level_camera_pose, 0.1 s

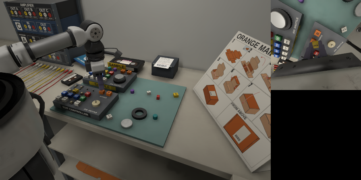R -158 399 618, 0 100 0, 26 0 -96, 19. Base. Camera 470, -2 57 82, 100 4 0
R460600404500600500526500404019 B500500500

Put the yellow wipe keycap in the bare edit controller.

R450600406500600500564500423000
